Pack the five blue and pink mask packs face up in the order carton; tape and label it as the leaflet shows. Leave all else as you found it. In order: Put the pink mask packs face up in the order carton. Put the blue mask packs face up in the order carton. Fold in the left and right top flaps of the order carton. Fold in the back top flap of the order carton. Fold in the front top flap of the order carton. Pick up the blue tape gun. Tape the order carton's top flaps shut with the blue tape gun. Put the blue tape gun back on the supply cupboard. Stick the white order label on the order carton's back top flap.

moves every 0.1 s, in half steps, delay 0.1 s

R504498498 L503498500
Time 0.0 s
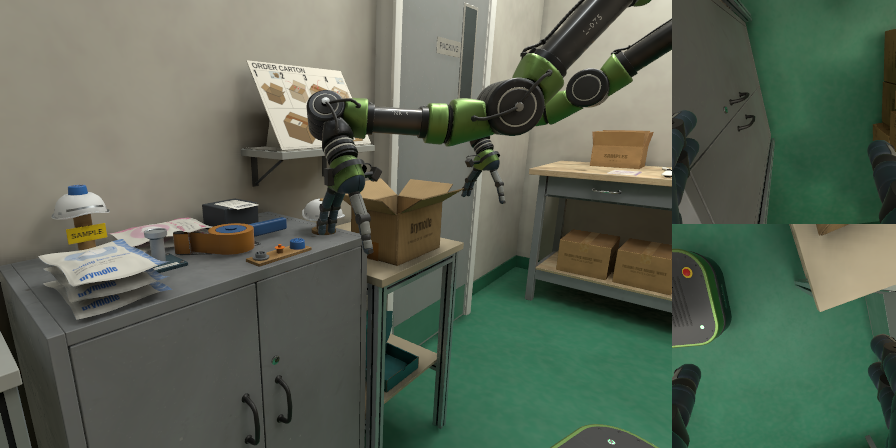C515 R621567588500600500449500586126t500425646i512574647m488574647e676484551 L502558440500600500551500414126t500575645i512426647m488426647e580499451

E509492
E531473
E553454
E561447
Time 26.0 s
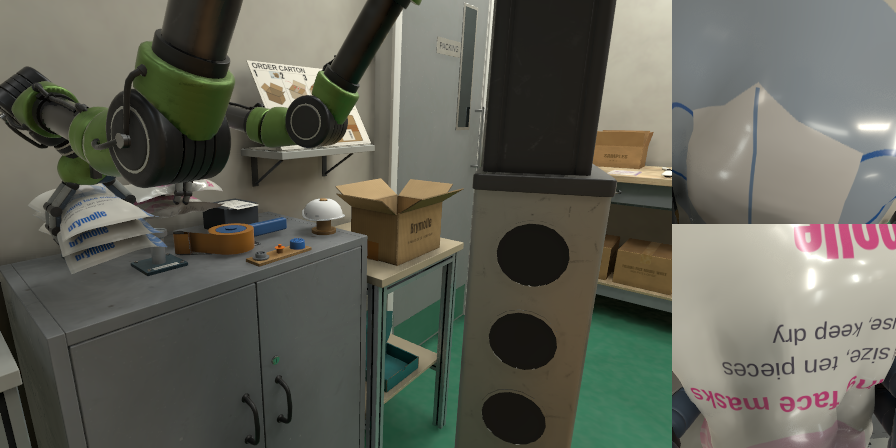C515 R394551506490598486574498433087t500447645i512552646m488550646e490506464 L387552429491599506566501575096t500557645i512445646m488444646e453509365

R567462430 L454492379505484518500
R565462422499494498500 L446488377507482517500
R556466414499494498500 L439482381506480515500
R548468407500492500500 L435476385505478513500
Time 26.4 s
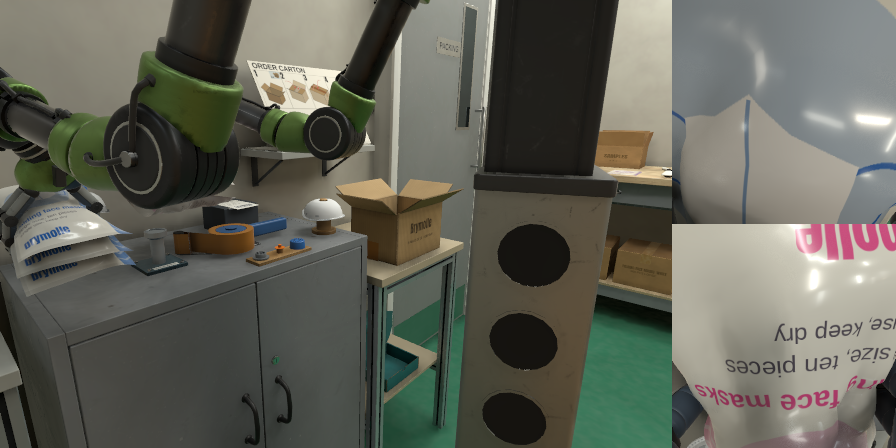C515 R404545496490598485575498434087t500447645i512552646m488550646e499511459 L380551410481598509560504580096t500557645i512445646m488444646e457512357

R542472403500492500500 L434470388505474509500
R538474401500492500500 L434466388505470504500
R533476401500492500500 L435460390504464500500
R530478403500490500500 L437458393504462495500
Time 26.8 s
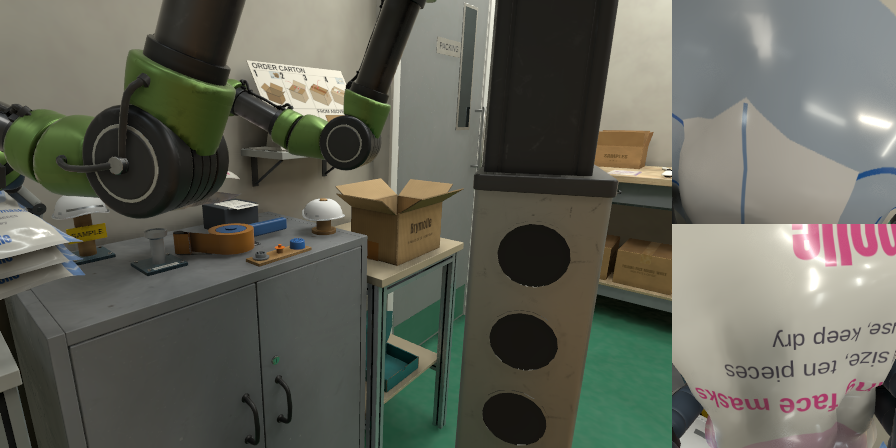C515 R411540481490598486578498437087t500447645i512552646m488550646e507515452 L368547392475596509548504587096t500557645i512445646m488444646e455513351

R525482419 L446460411503466494500
R519488438500494500500 L459468431502474495500
R512492462500496500500 L476478459501484497500
hold
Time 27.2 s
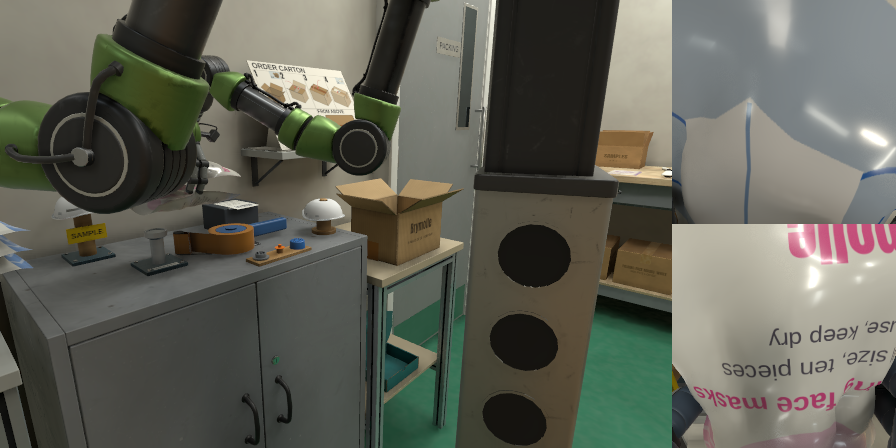C515 R414537467491599486581499441087t500447645i512552646m488550646e511517448 L358541377476597507531501595096t500557645i512445646m488444646e449510347

L499494494
hold
hold
hold
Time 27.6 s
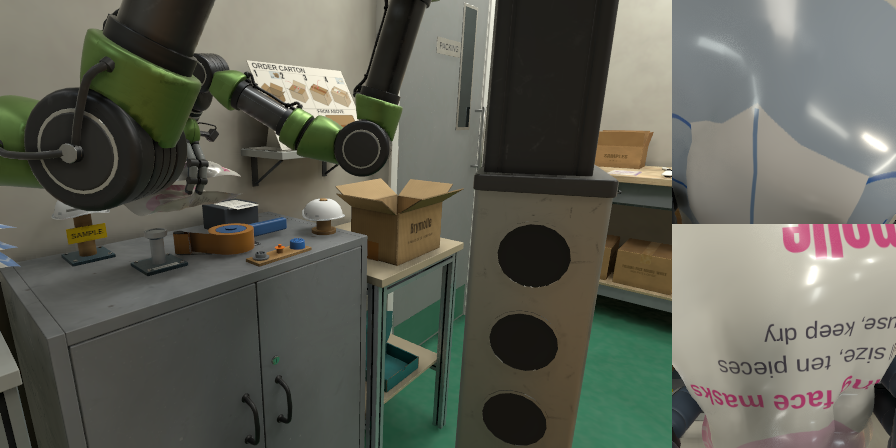C515 R415537464491599486581499442087t500447645i512552646m488550646e512517447 L357540374477597506528501596096t500557645i512445646m488444646e448510346

hold
R503498501 L504498503
hold
R504498503
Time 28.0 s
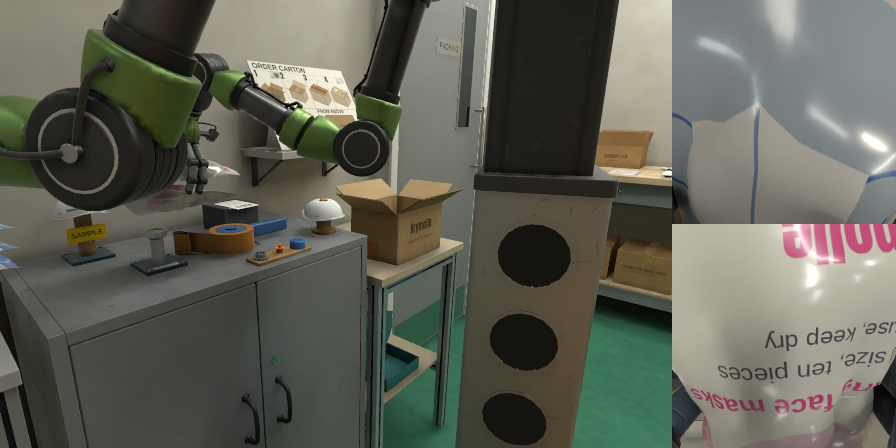C515 R415537464491599485581499442087t500447645i512552646m488550646e512517447 L357540374476597506528501596096t500557645i512445646m488444646e448510346

hold
hold
hold
hold
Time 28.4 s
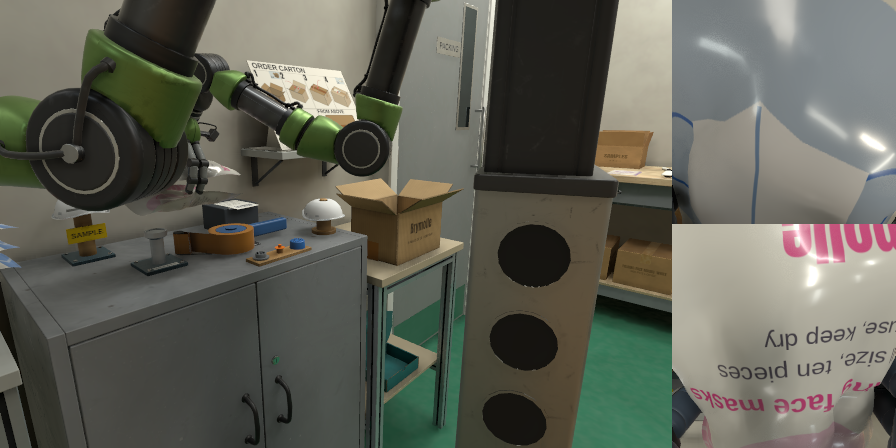C515 R415537465491599485581499442087t500447645i512552646m488550646e512517447 L357540375476597506528501596096t500557645i512445646m488444646e448510346

hold
hold
hold
B499496499
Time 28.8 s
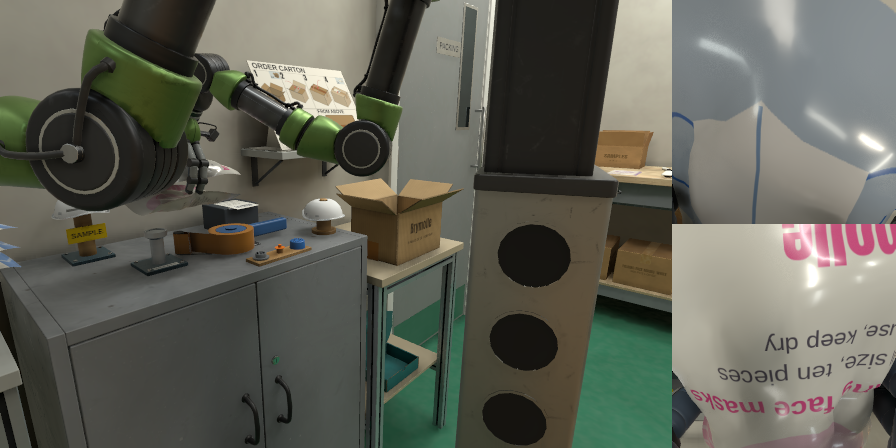C515 R415537465491599485581499442087t500447645i512552646m488550646e512517447 L357540375476597506528501596096t500557645i512445646m488444646e448510346

B497491498
B494484497
R507498505 B492478495
B490472494
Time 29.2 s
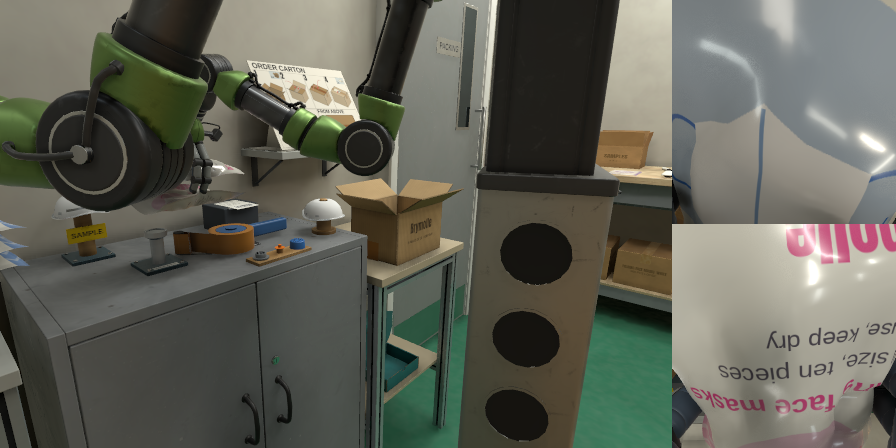C515 R417537467491599486581499441087t500447645i512552646m488550646e515517450 L359541378477597507528500596096t500557645i512445646m488444646e450510349

B488466492
B486461491
B484456490
B483451489
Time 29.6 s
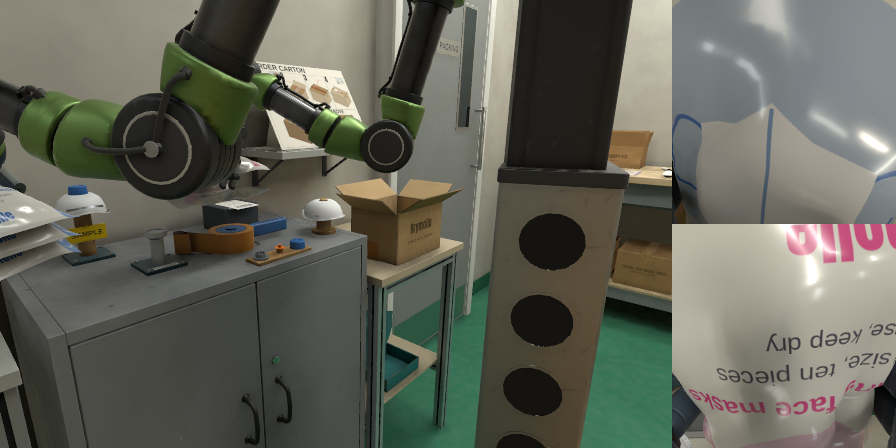C515 R430537481491599486580499440087t500447645i512552646m488550646e527517461 L370540393477597507530501595096t500557645i512445646m488444646e460510362

B481447488
B480443487
B478440487
B477437486
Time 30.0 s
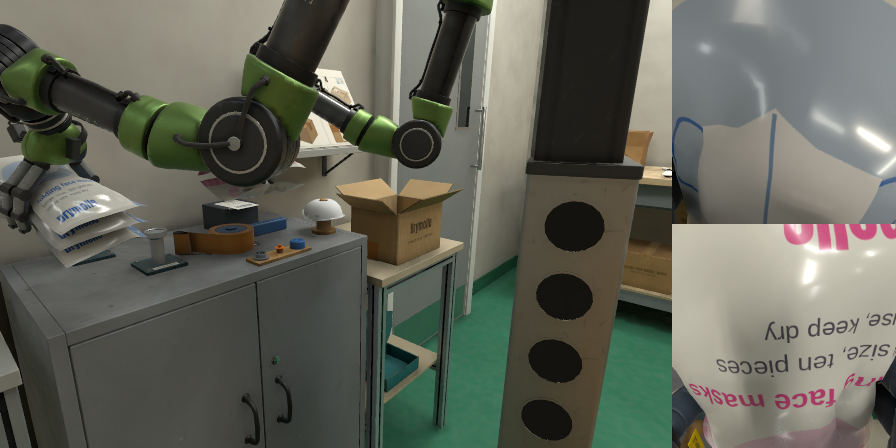C515 R450537502490599486577499437087t500447645i512552646m488550646e546517478 L386540416477597508534501594096t500557645i512445646m488444646e476510381

B476434485
B476432485
B475431485
B475431484
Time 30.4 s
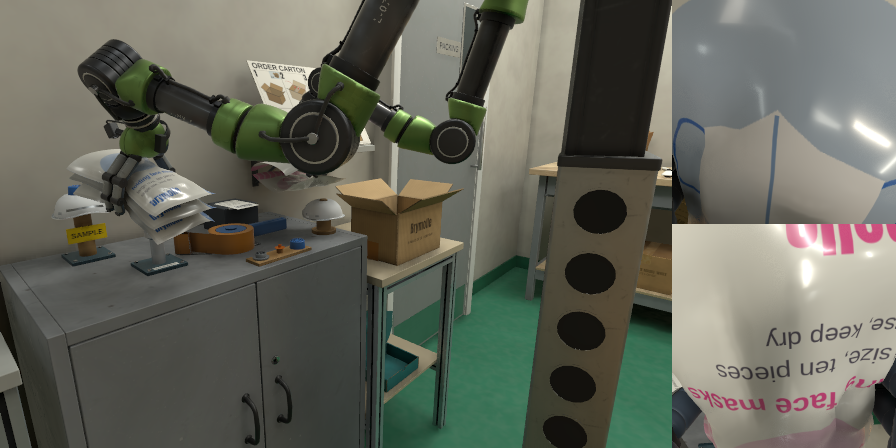C515 R476537527490599487575499433087t500447645i512552646m488550646e571517499 L409540443477597509538501593096t500557645i512445646m488444646e497510405

B475431484
B475431484
B475432485
B476434485
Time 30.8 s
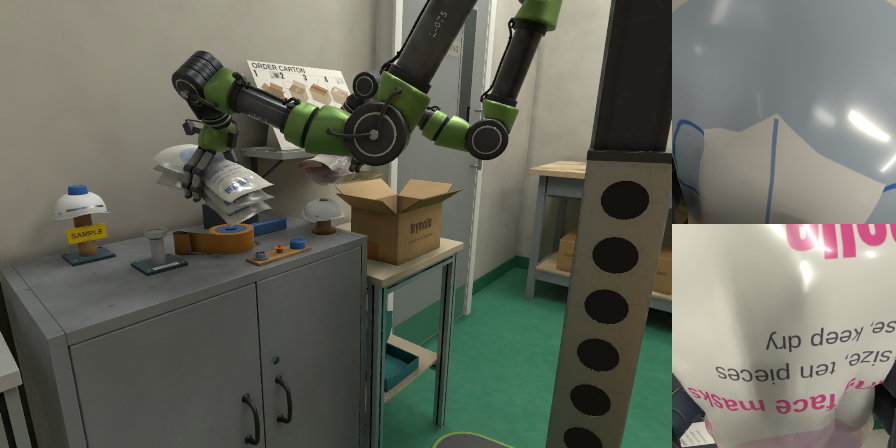C515 R505537552489599487571499430087t500447645i512552646m488550646e599517520 L434540472478597510542501591096t500557645i512445646m488444646e520510430

B477436486
B478438486
B479442487
B481446488
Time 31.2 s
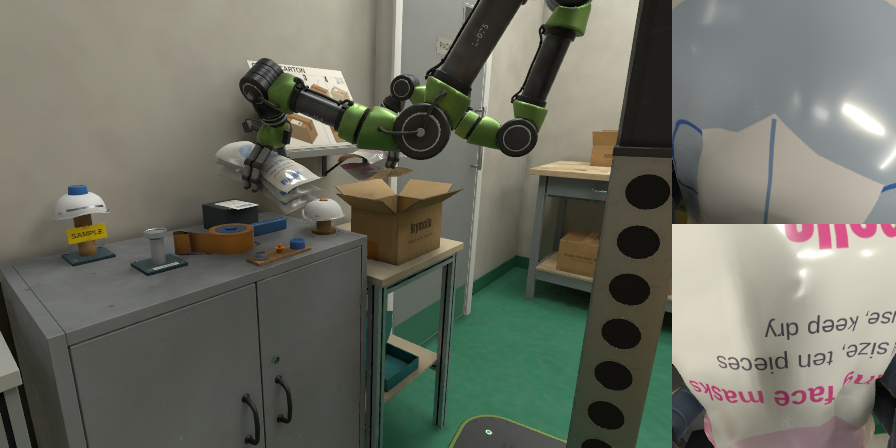C515 R534537574488599487568499427087t500447645i512552646m488550646e625517538 L459540498478597510546501589096t500557645i512445646m488444646e542510451

B482450489
B484454489
B485459490
B487465492
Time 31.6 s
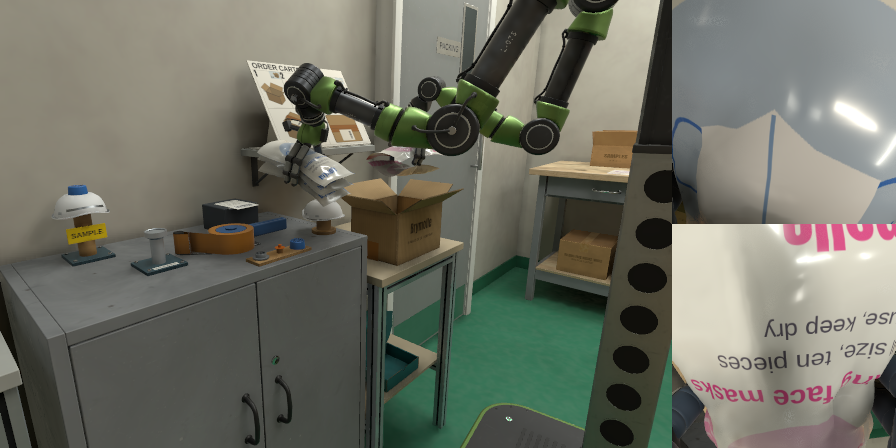C515 R556537591488599488566499425087t500447645i512552646m488550646e647517552 L479540517478597511549501587096t500557645i512445646m488444646e561510468

B489471494
B492476495
B494482496
B496488497
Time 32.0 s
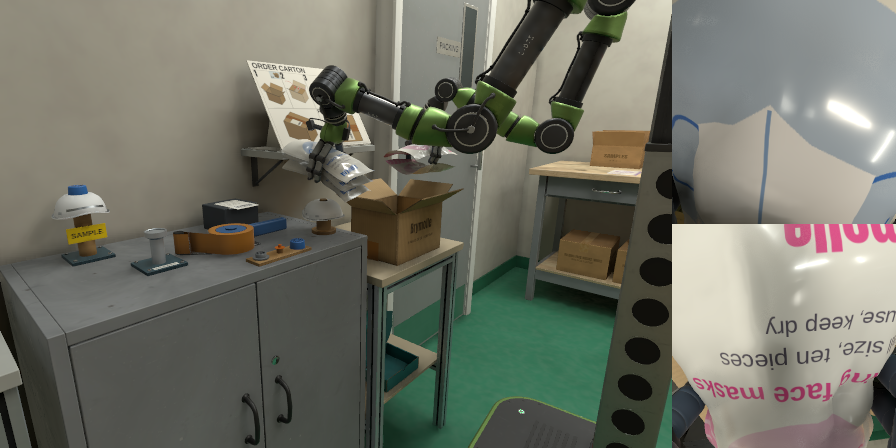C515 R571537601488598488564499423087t500447645i512552646m488550646e660517559 L492540528478597512551501586096t500557645i512445646m488444646e572510477

hold
hold
hold
hold
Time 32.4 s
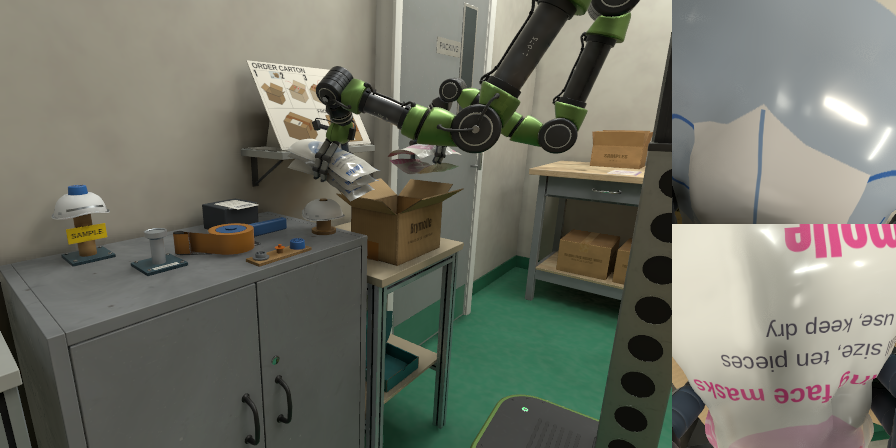C515 R574537603488598488564499423087t500447645i512552646m488550646e663517561 L494540531479597512551501586096t500557645i512445646m488444646e575510480

hold
hold
hold
hold
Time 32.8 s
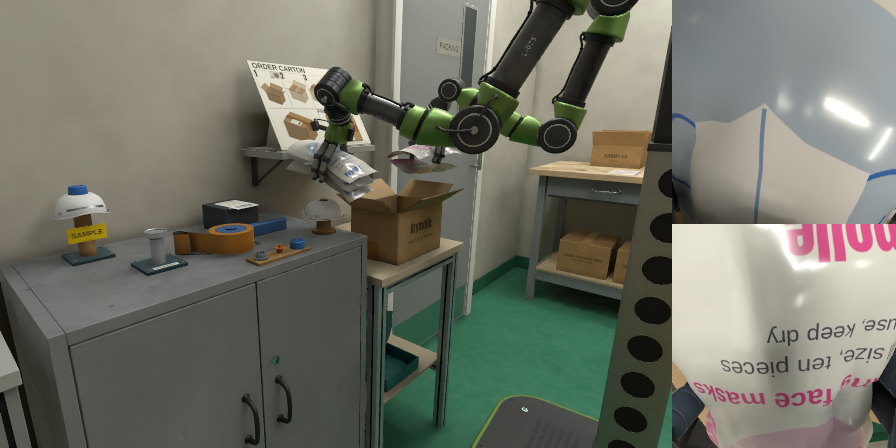C515 R573537602488599488564499423087t500447645i512552646m488550646e663517561 L494540530479597512551501586096t500557645i512445646m488444646e575510479

hold
R491498484500498500500 L480496475499496501500
R480498469 L457496450499494501500
R471500456500496500500 L428494422497490503500
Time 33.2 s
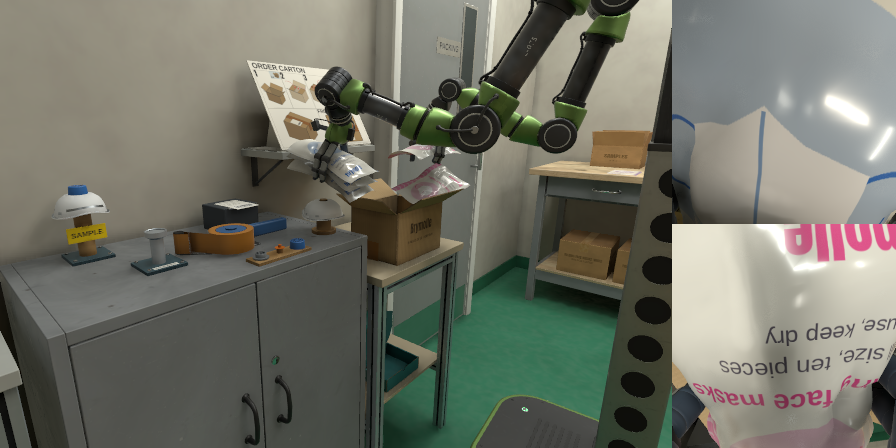C515 R573537602488599488564499423085t500448645i512550646m488550646e663517561 L493540530479597512551501586096t500557645i512445646m488444646e575510479

R462502450500494500500 L409496404496490504500
R455504446499494501500 L392498398494494505500
R449506441499492501500 L385500399493500504500
R446510441499492501500 L381502403491510505500
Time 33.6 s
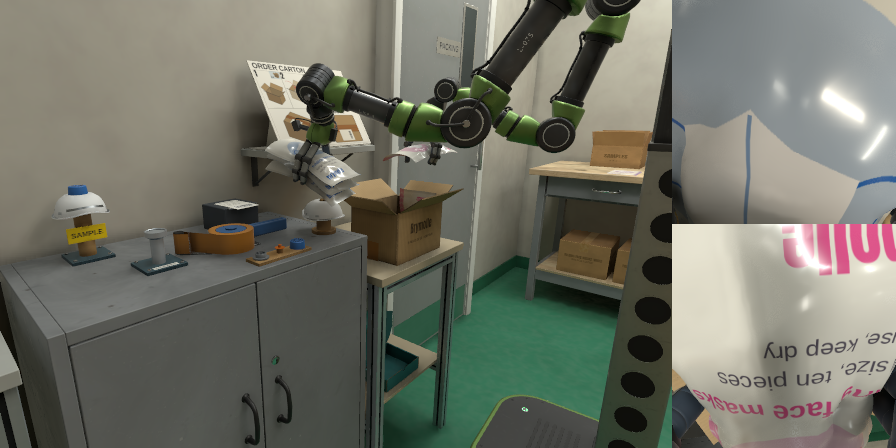C515 R567538595488599488566498425085t500448645i512550646m488550646e660516560 L479540516476597509547503588096t500557645i512445646m488444646e566506476

R446516444500492500500 L379500407490518507500
R450518451500494500500 L384492403490528507500
R454516456500494500500 L395484401491536508500
R463514463 L417478410493538507500
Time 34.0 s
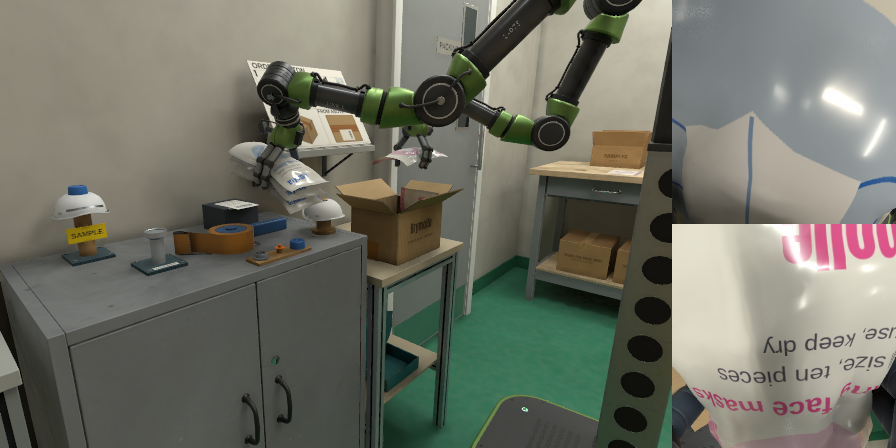C515 R557540586489599487569498428085t500448645i512550646m488550646e654515559 L459541501474596506554509584096t500557645i512445646m488444646e550493472

R471510472499496501500 L442478428494532505500
R484506482 L469482455496522504500
L488488478
L500492494499504501500
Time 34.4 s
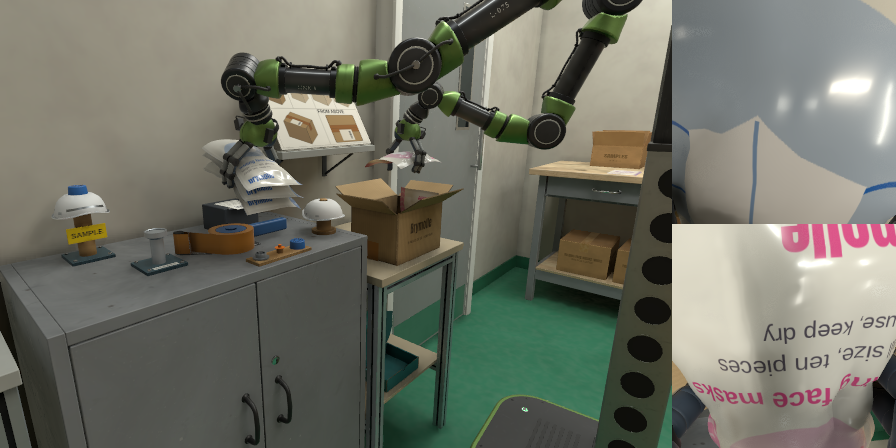C515 R551542581489599486571498429085t500448645i512550646m488550646e651514558 L446538488473596508568513572096t500557645i512445646m488444646e537478468

hold
hold
hold
hold
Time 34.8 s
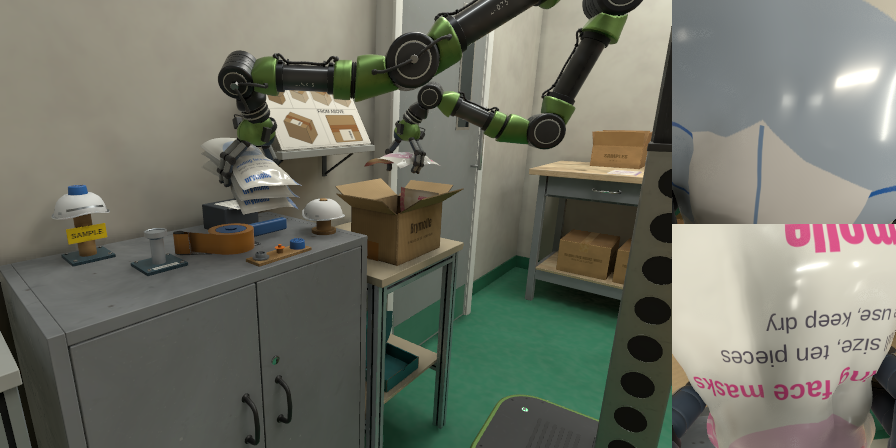C515 R551542581489598486571498430085t500448645i512550646m488550646e651514558 L446538488473596508569514571096t500557645i512445646m488444646e536477467

hold
hold
L506494500
hold
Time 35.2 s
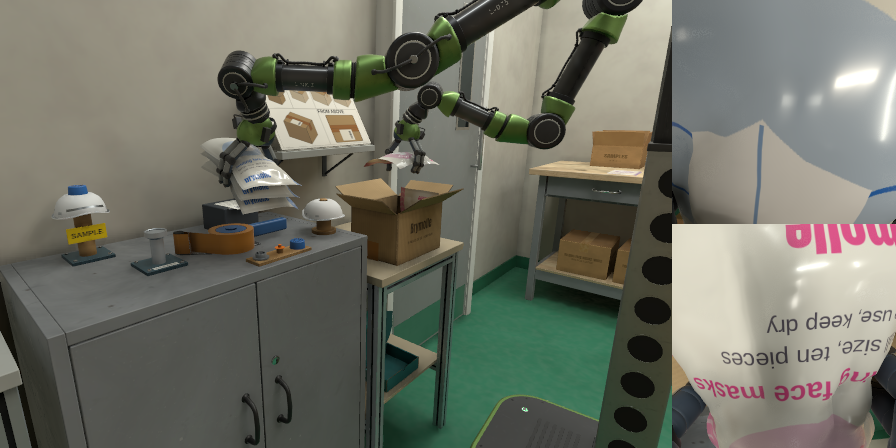C515 R551542580489598486571498430085t500448645i512550646m488550646e651514558 L446538488473596508569514571096t500557645i512445646m488444646e536477467

hold
hold
hold
hold
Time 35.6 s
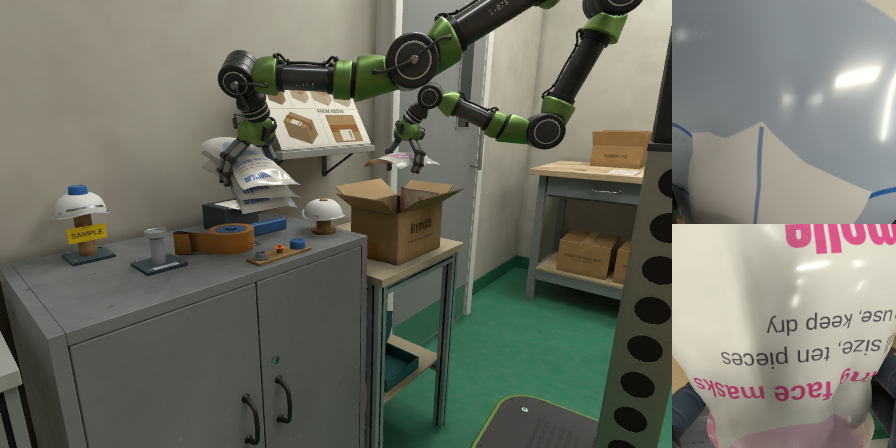C515 R551542580489598486571498430085t500448645i512550646m488550646e651514558 L446538488473596508569514571096t500557645i512445646m488444646e536477467

hold
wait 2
R492522494500498500500 L503496497497510506500
R482548489 L502496496494520511500
R478578485500496500500 L499498493491530517500
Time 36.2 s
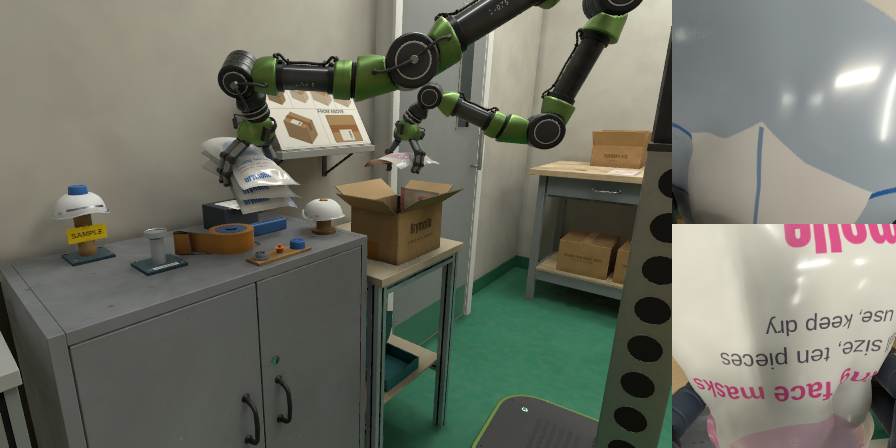C515 R551543580489598486571498430085t500448645i512550646m488550646e651513558 L446538487472596508570514570096t500557645i512445646m488444646e536477467

R479594486501496501500 L498498491489538521500
R489604491 L496498490488544522500
R496606496 L496498490485546522500
R501606499 L498496491484548521500
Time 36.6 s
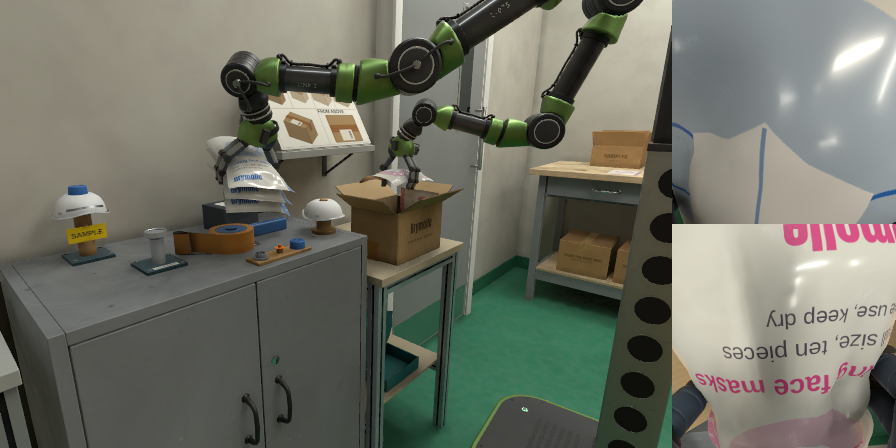C515 R547557578490599486573498431085t500448645i512550646m488550646e650513557 L444538486464593509580526555096t500557645i512445646m488444646e538480468

R503606500 L499498493484548518500
R504606502 L497496494482548516500
R504604502 L497498497481548512500
R504604502 L497496500478548509500
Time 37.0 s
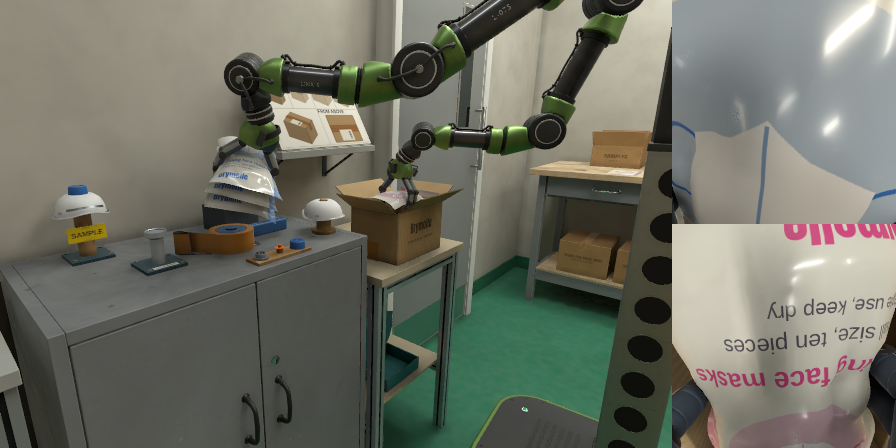C515 R546575578490599486573498431085t500448645i512550646m488550646e650513557 L443538485457589513588539529096t500557645i512445646m488444646e539481468

R504602502 L499496501479548506500
R504592502 L500496503477548505500
R500578503 L503496506477548502500
R497564506 L504494507476548500500
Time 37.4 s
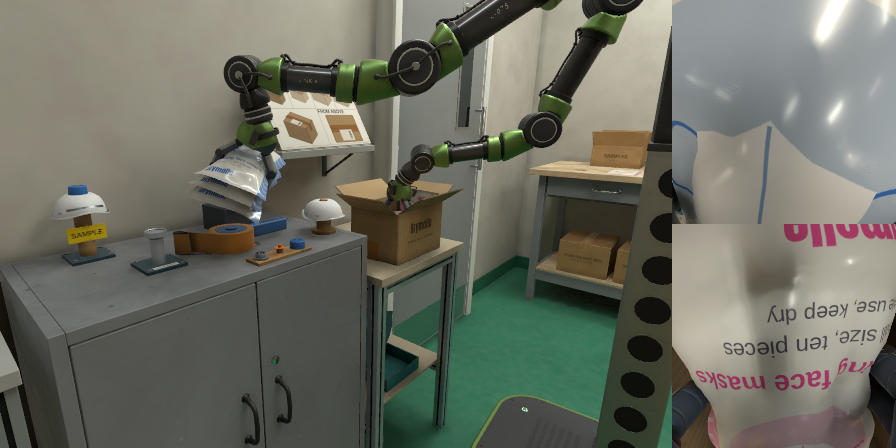C515 R547592578490599486573498431085t500448645i512550646m488550646e647512558 L442538485456589514590545499096t500557645i512445646m488444646e538479470

R495552507 L504494507476548500500
R495538507 L505496509476548500500
R500528506500500500500i500499500 L507496513479550501500
R501516504t500497501i500504501m500504501 L508494514479550501500
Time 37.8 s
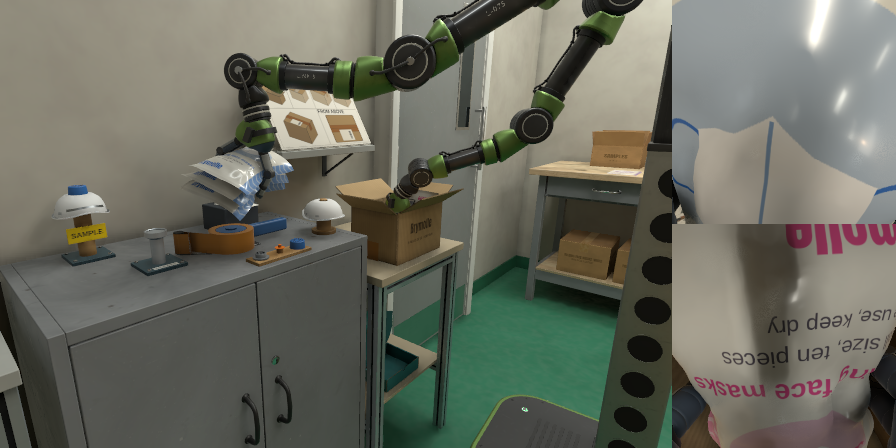C515 R545602579489598486573498431085t500448645i512550646m488550646e641509559 L442538486460590514585543469096t500557645i512445646m488444646e536477473

Rt500488501i500513501m500512501 L509494516477550499500
Rt500484500i500517500m500517500 L511494517479548498500
Rt500497500i500504500m500503500 L513494518478548496500
R506496497t500495499i500507499m500506499 L515494519479548495500
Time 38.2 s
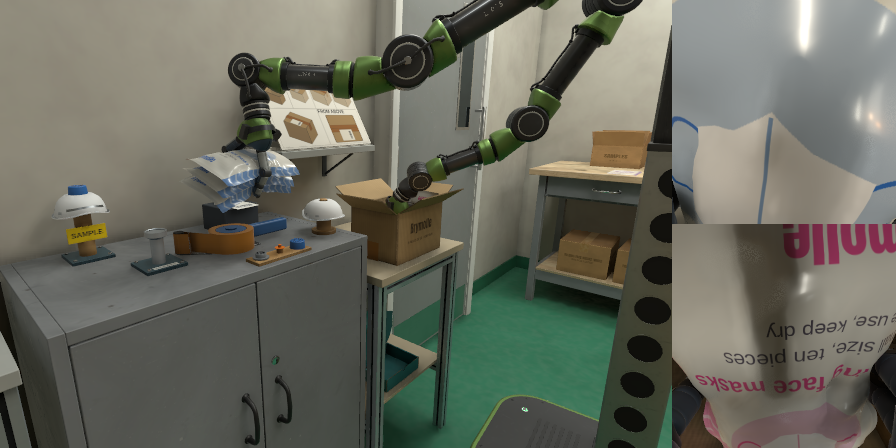C515 R545604580490599486573498431108t500436646i512561647m488562647e639508560 L443538489464592515572537442096t500557645i512445646m488444646e536476477

R509498495t500494499i500508499m500507499 L516494520480550494500
R512498492t500483496i500519496m500519496 L518494522482550492500
R512498492t500482495i500518495m500519495 L520494525481550491500
Rt500485495i500513495m500513495 L523494525482550489500
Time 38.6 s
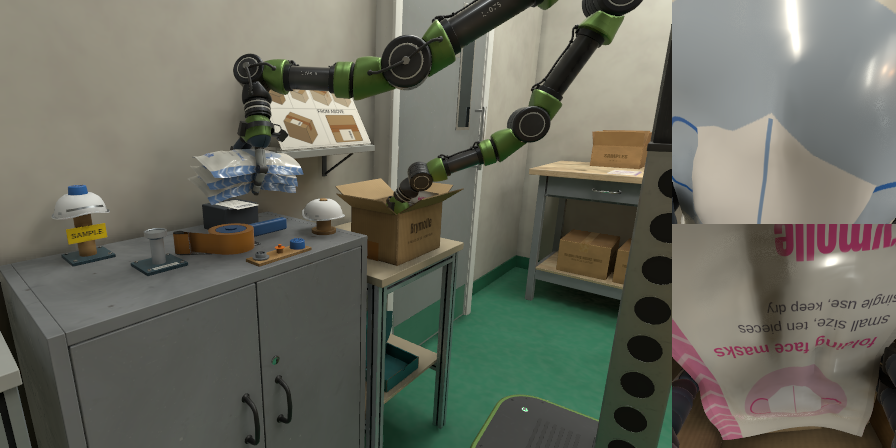C515 R546604579490599486573498431126t500426644i512573645m488573646e640509560 L444538492471595513554528420096t500557645i512445646m488444646e537476481

R506494497t500491496i500501499m500501499 L525494524483548488500
R504480499i500499500m500499500 L527494524484548485500
R504464499i500499500 L530494524485548484500
R504442499t500496497m500501499 L533494521487548482500
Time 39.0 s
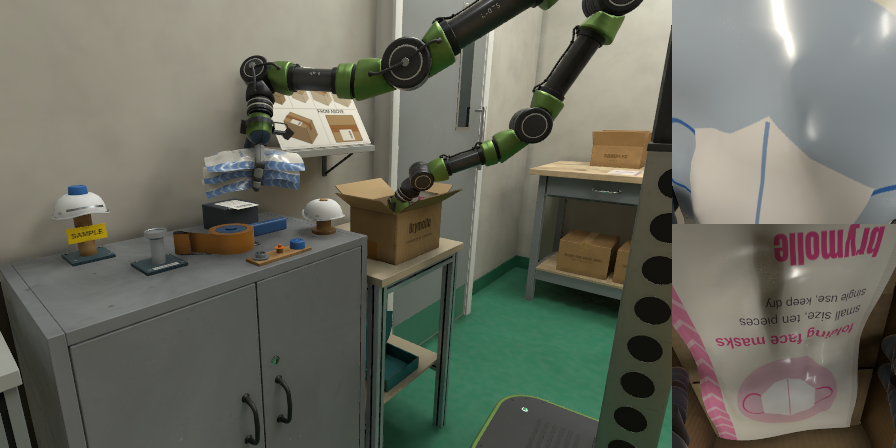C515 R547604578490599486573498431126t500416642i512579644m488579644e642510559 L448538496481598511531516406096t500557645i512445646m488444646e538476484

R503426500i500502499 L537492520488548481500
R504412499t500498498m500503498 L539492519489548480500
R503400500t500499499 L542494519489550480500
R504392499t500500499i500503498m500504498 L543494520491550481500
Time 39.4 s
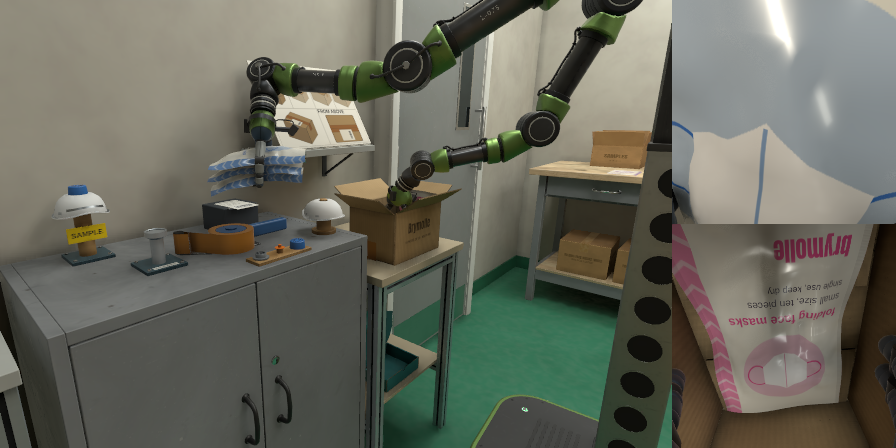C515 R547593578489599486573498431126t500415641i512578644m488578644e647512558 L453537499494600507505507400096t500557645i512445646m488444646e539477487

R503386500t500498498i500506496m500507496 L547496519491550484500
R504394499i500506496m500507496 L550494519491550487500
R501404499t500494495i500509494m500510494 L554494521493552490500
R501420499t500489492i500513491m500513491 L557492518496552493500
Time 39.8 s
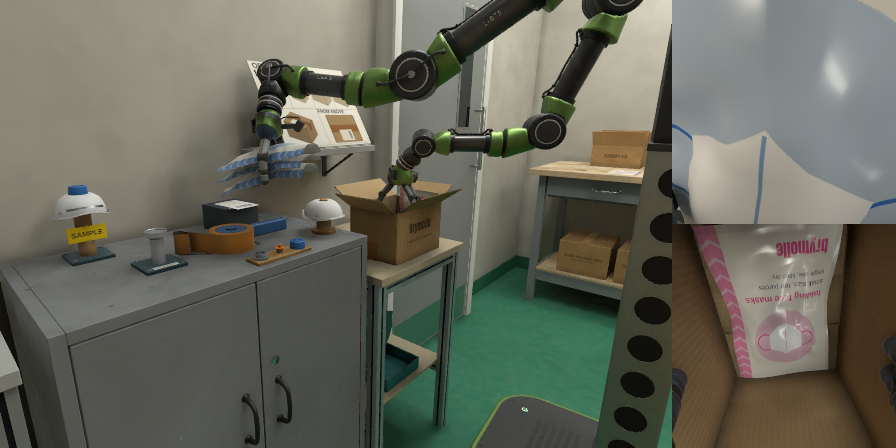C515 R547576578489599487573499431126t500417641i512580642m488581642e651514557 L460537502505600502477503403096t500557645i512445646m488444646e544482489

R501430499t500487491m500513491 L560492518496554496500
R503426500t500482488i500516489m500517488 L561492519499554499500
R503418500t500480486i500518488m500518487 L560494518499552499500
R503418500t500478485i500519487m500519487 L555494515500544500500
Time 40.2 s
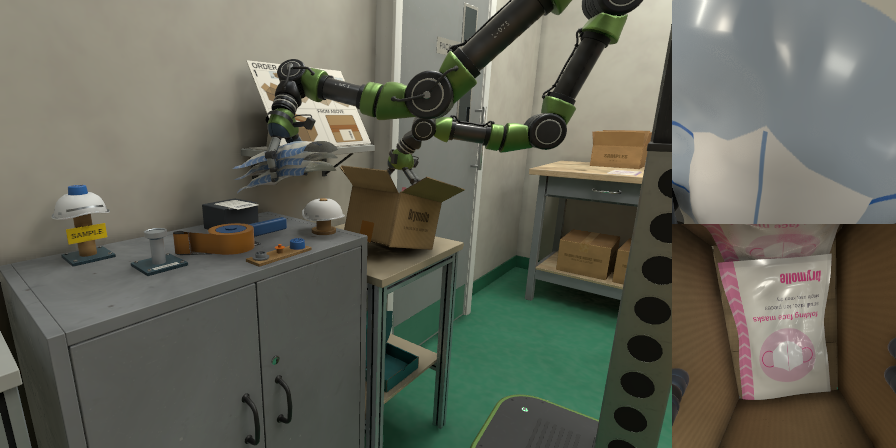C515 R547564578489598486573498431126t500419640i512583640m488583640e651514557 L469536505508600497449502414096t500557645i512445646m488444646e554493489

R503428500t500476483i500520486m500520486 L542494510500534500500
R503452500t500474482i500521486m500521486 L527494505500520500500
Rt500472480i500523485m500523485 L514496503
Rt500471478i500524484m500524483
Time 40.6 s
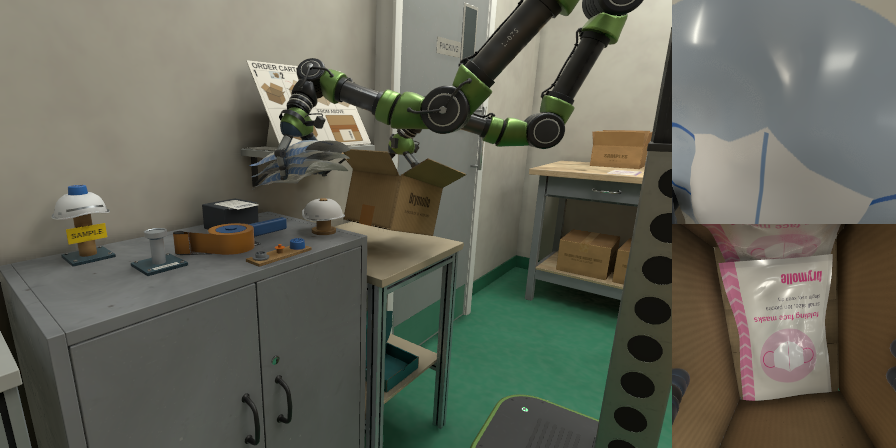C515 R547552578489598486573499431126t500419640i512583639m488583639e649513557 L476536507508600496432502427096t500557645i512445646m488444646e561500488

Rt500469476i500525482m500525482
Rt500467473i500526481m500526481
Rt500466470i500527480m500528480
Rt500468471i500529478m500529478
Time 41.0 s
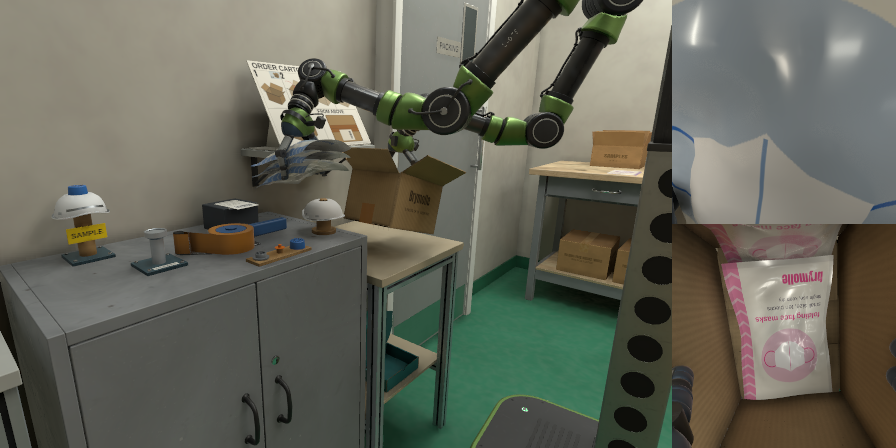C515 R546551578490599486573498431126t500420644i512583639m488583639e649513557 L477536507508600495431502427096t500557645i512445646m488444646e562500488

Rt500470474i500530476m500530476
Rt500472476i500531472m500531472
Rt500473478i500530471m500530471
Rt500473478i500528471m500528471
